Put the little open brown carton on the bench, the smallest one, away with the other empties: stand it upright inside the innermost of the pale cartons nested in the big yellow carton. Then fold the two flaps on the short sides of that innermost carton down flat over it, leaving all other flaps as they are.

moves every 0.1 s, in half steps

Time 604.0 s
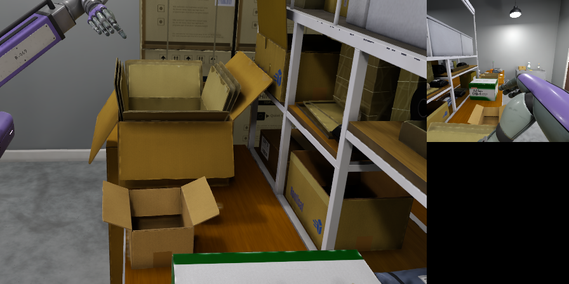C522 R427562635569566470492466406093t515490622i521603619m504605623r487605619l472601598e377553659

R499498498
R506504484500498506500t500504500i500497501m500496500r500496500l500498501
R517514459501492518500t500507500i500494502m500493500r500493500l500495503
R530524433501486531500t500510500i500491503m500490500r500490500l500493504
R537532414501484539500t500511500i500490503m500489500r500490500l500494503
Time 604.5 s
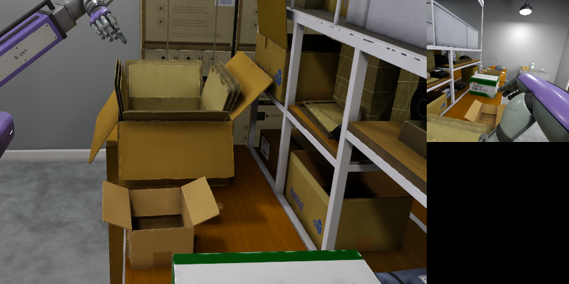C522 R431566626560576475503466406083t515499622i521596621m504597623r488597620l472596602e380552652

R540536404501482544500t500511500i500490502m500489500r500490500l501493503
R544538401501480546500t500510500i500495501m500497500r500495500
R542538402502480543500t500499500i500499500r500501500l500499500
R539540401506480540500t500499500i500498500m500498500r500499500l500499500
R538542397507478538500t500502500i500495501m500498500r500498500l500498501
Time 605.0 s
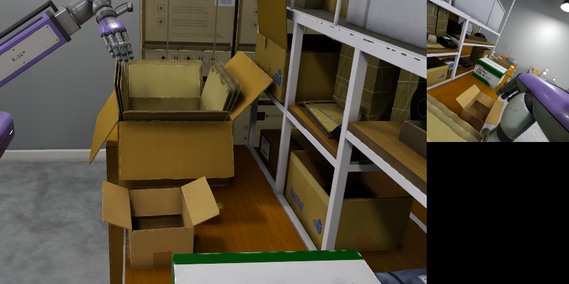C522 R440577602531594486531476408068t515505622i521588623m504590623r488590620l472591604e392551628

R536542397508478533500t501517499i499488501m500493500
R532544399511478528500t500501500i499500500m500499500r500499500l500500501
R530546399512478526500t500504500i500499500m500498500r500499500l500499500
R530546397513478523500t500492500i501506499m500501500
R530546399515478521500m500501500
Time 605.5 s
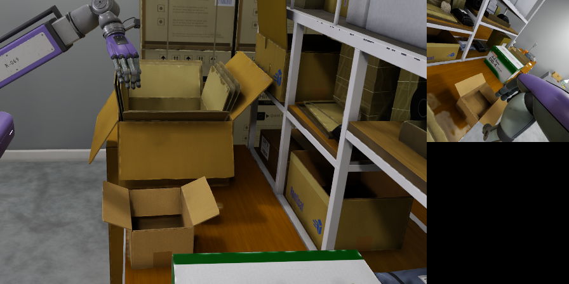C522 R447589577508600500552496415060t515511622i521585623m504587623r488588620l472588604e403553601

R528546398515478516500i500503500
R528548400515478514500t500498500l500499501
R528546400516480510500
R530548399516480506500
R530546399517482501500l500501500
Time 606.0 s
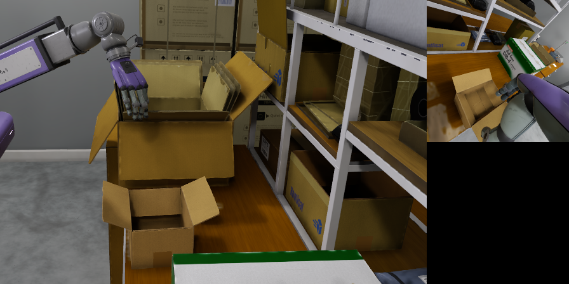C522 R454601553497599515567514427065t515507622i521587623m504587623r488588620l472587605e412558571

R530546399516482499500
R530546399515484495500
R529548402514484492500
R529548402513486488500
R528548400512488486500
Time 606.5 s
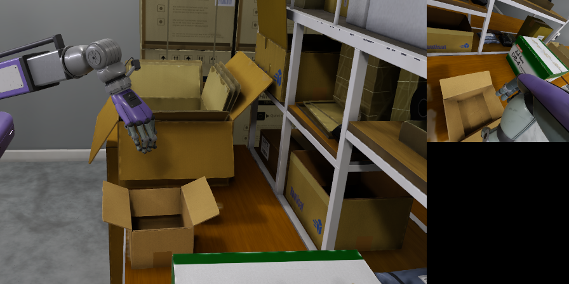C522 R462613528499596528577519439065t515507622i521587623m504587623r488588620l472588605e417567542

R528548400509490483500
R529546402506492479500
R528548404506494477500
R528552404508494477500
R523562416506496479500
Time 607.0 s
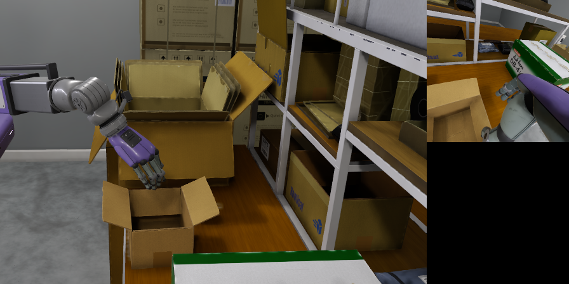C522 R469626504514592536584509446065t515507622i521587623m504588623r488588620l472588605e418581516

R519574432503498482500
R512576455503498489500
R506566479
R502544491499500498500
R499520498
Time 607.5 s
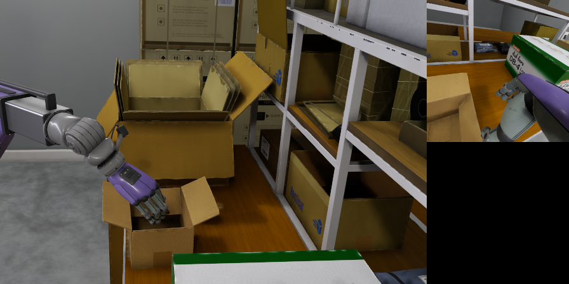C522 R472641496519591538585504447065t515507622i521587623m504588623r488588620l472588605e418597505

hold
hold
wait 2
R501498502
R499496502
hold
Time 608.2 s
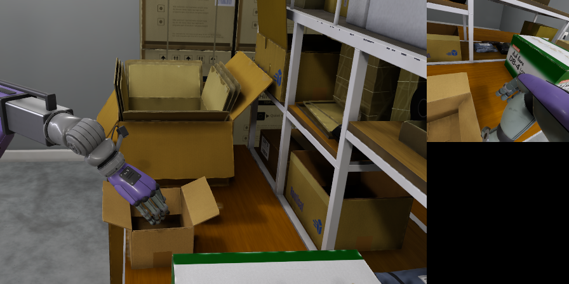C522 R472641496519591537585504447065t515507622i521587623m504588623r488588620l472588605e418598505

hold
hold
R505522511
R511546522
R515562529
R515564531499498498500
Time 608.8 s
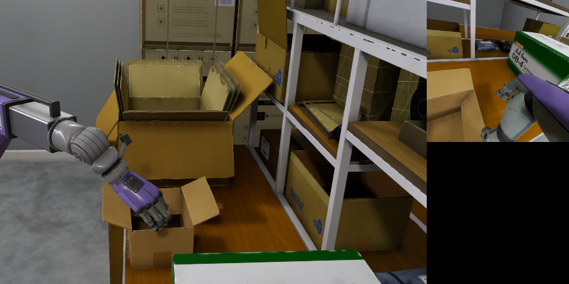C522 R474649499519591538585504447065t515507622i521587623m504588623r488588620l472588605e419604508

R515564531
R514562527
R509550516500498500500
R507538508500492500500
R507522502500480500500
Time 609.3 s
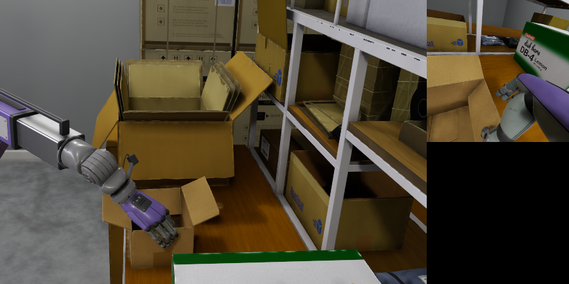C522 R477664505518591538587503450065t515507622i521587623m504588623r488588620l472588605e422617512

R509506502500466500500
R515498502500454500500
R525496505500448500500
R536498510500444500500
R545498518500444500500
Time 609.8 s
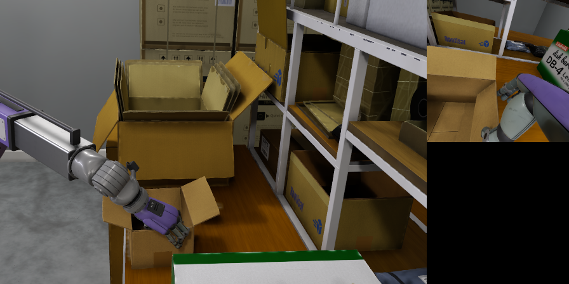C522 R482665506502591542599503487065t516507622i521587623m504588623r488588620l472588605e433618501

R549498523500446500500
R545496526502448499500t499500500
R534494523502462499500
R520488517500482500500t498501500
R505478509500508500500i501500500
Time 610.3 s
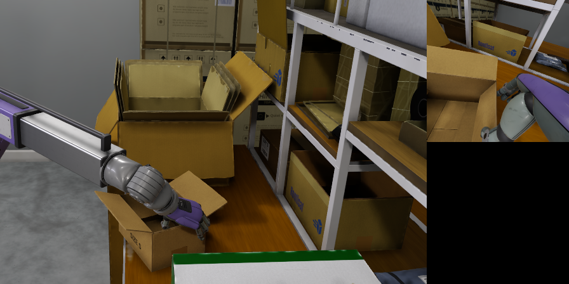C522 R491664511487591540597503523065t516507622i521588623m504588623r488588620l472588605e451617496

R496468501500524500500
R493446498500522500500
R494424500499510498500t501500500
R484414501500498492500
R466416500497490482500i499500500
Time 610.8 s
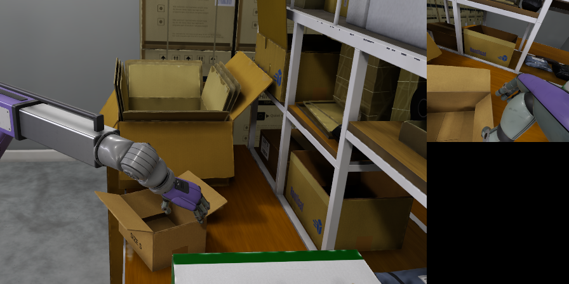C522 R490649511494591541599502512065t515508622i522588623m504588623r488588620l472588605e446605498

R443436496495482470500
R422452496492476459500
R413466495488476453500
R413468495486478452500
R415468496486480452500
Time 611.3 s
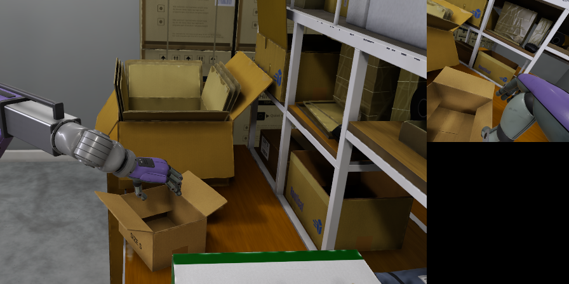C522 R473637510519592533590470531065t515508622i521588623m504588623r488588620l472588605e421601498

R417468496484482453500
R420470497482486453500
R420472497479488452500
R420474497477492452500
R422478496476496453500
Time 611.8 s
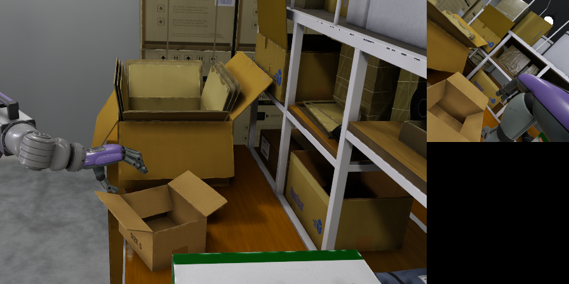C522 R453629509554582521567443549064t515508622i521588623m504588623r488588620l472588605e394604500

R428492496476498455500
R435508499478498461500
R458532500486498475500
R481544499492498488500
R496534499
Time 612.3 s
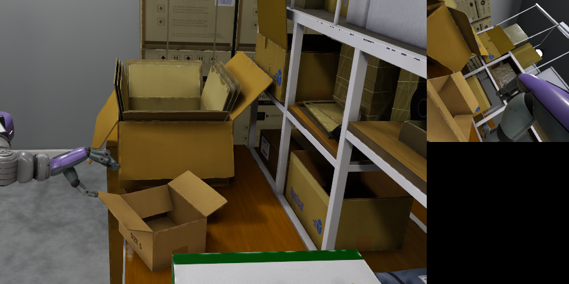C522 R441632508575565510548435559065t515508622i521588623m504588623r488588620l472588605e377614504

hold
R501502502
hold
hold
hold
R497520505500502500500t500503500i500498500m500497500r500498500l500497501
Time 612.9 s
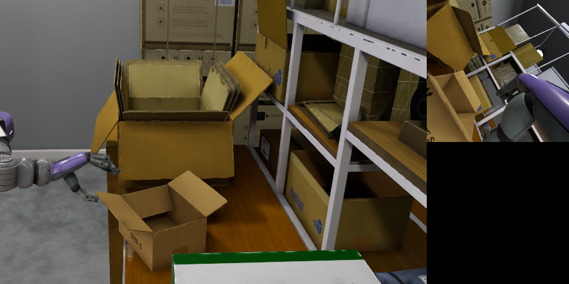C522 R441634508575566510548436559065t515508622i521588623m504588623r488588620l472588605e377616504

R496542507500504500500t500505500i500496500m500495500r500496500l500496501
R495558510500506500500m500495500l500496501
R495560510500506500500i500496500m500495500r500496500l500497501
R497560511500504500500i500496500m500495500r500496500l500499500
R505556515501504502500t500501500i500496500m500495500r500496500l500499500
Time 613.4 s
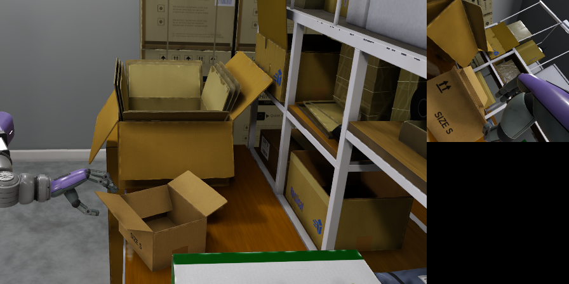C522 R440648510576565507550435557053t515513622i521582623m504581623r488583620l472584606e375627507

R516542518t500502500i500496500m500495500r500495500l500496501
R523528522498502501500t500503500i500496500m500495500r500495500l500497501
R530518522t500504500i500496500m500495500r500495500l500499500
R530510522i501495500m500495500r500495500l500497501
R524502518t500503500i501494500m500495500r500494500l500495501
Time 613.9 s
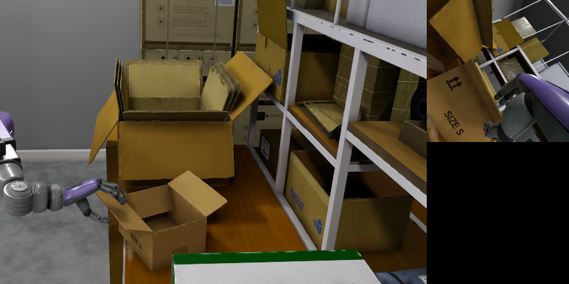C522 R446655515575565506551436557042t516517622i521576623m504573623r488575620l472580607e380633512

R514494511t499503500i500494500m500495500r500494500
R503486503t499504500i500494500m500495500r500494500l500495501
R493482498t500505500i500494500m500495500r500494500l500494500
Rt500506500i500494500m500495500r500494500
Rt500506500i500494500m500495500r500494500l500496500
